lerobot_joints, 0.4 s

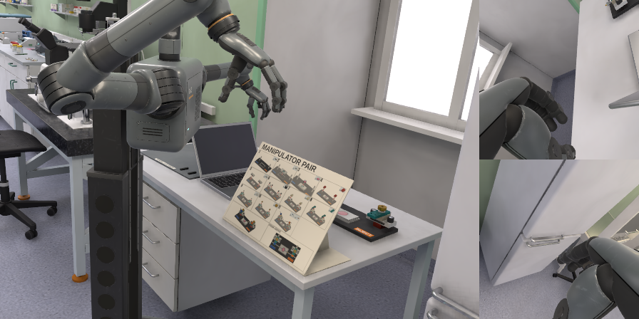R joints 110 141 -76 112 -74 89 -172, 338 -448 531, 0 1 -100, 98 -19 0, 96, tips 17 -13 122, 29 106 123, 6 107 125, -18 107 121. L joints -39 71 49 70 103 -70 -65, 272 784 224, 5 16 -99, -97 24 -1, 29, tips 17 -24 124, 26 -69 125, 6 -69 124, -13 -40 67. Torso joints 679. Base. Camera 419 -1409 715, -9 95 -31, 99 12 7
{"right_j1.pos": 110.4, "right_j2.pos": 141.5, "right_j3.pos": -76.0, "right_j4.pos": 112.2, "right_j5.pos": -74.0, "right_j6.pos": 88.7, "right_j7.pos": -172.4, "right_grip.pos": 100, "right_thumb_x.pos": 16.9, "right_thumb_y.pos": -12.7, "right_thumb_z.pos": 121.9, "right_index_x.pos": 29.1, "right_index_y.pos": 106.0, "right_index_z.pos": 123.5, "right_middle_x.pos": 5.6, "right_middle_y.pos": 107.0, "right_middle_z.pos": 124.6, "right_ring_x.pos": -18.0, "right_ring_y.pos": 106.8, "right_ring_z.pos": 121.1, "left_j1.pos": -39.0, "left_j2.pos": 71.1, "left_j3.pos": 49.1, "left_j4.pos": 70.2, "left_j5.pos": 103.4, "left_j6.pos": -69.8, "left_j7.pos": -64.9, "left_grip.pos": 30, "left_thumb_x.pos": 16.9, "left_thumb_y.pos": -23.9, "left_thumb_z.pos": 123.6, "left_index_x.pos": 25.5, "left_index_y.pos": -69.3, "left_index_z.pos": 124.9, "left_middle_x.pos": 5.6, "left_middle_y.pos": -69.4, "left_middle_z.pos": 124.5, "left_ring_x.pos": -13.1, "left_ring_y.pos": -40.0, "left_ring_z.pos": 67.2, "t1.pos": 679.3, "forward.pos": 0.0, "left.pos": 0.0, "turn_left.pos": 0.0}

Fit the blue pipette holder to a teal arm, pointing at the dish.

{"right_j1.pos": 110.4, "right_j2.pos": 141.4, "right_j3.pos": -75.9, "right_j4.pos": 112.0, "right_j5.pos": -74.0, "right_j6.pos": 88.7, "right_j7.pos": -172.4, "right_grip.pos": 100, "right_thumb_x.pos": 16.8, "right_thumb_y.pos": -12.7, "right_thumb_z.pos": 121.9, "right_index_x.pos": 29.1, "right_index_y.pos": 105.9, "right_index_z.pos": 123.5, "right_middle_x.pos": 5.6, "right_middle_y.pos": 107.0, "right_middle_z.pos": 124.6, "right_ring_x.pos": -18.0, "right_ring_y.pos": 106.8, "right_ring_z.pos": 121.1, "left_j1.pos": -48.8, "left_j2.pos": 64.2, "left_j3.pos": 52.4, "left_j4.pos": 71.9, "left_j5.pos": 91.8, "left_j6.pos": -54.3, "left_j7.pos": -47.6, "left_grip.pos": 30, "left_thumb_x.pos": 16.7, "left_thumb_y.pos": -23.6, "left_thumb_z.pos": 123.5, "left_index_x.pos": 25.6, "left_index_y.pos": -69.2, "left_index_z.pos": 124.9, "left_middle_x.pos": 5.6, "left_middle_y.pos": -69.3, "left_middle_z.pos": 124.5, "left_ring_x.pos": -13.1, "left_ring_y.pos": -40.0, "left_ring_z.pos": 67.5, "t1.pos": 678.7, "forward.pos": 0.0, "left.pos": 0.0, "turn_left.pos": 0.0}
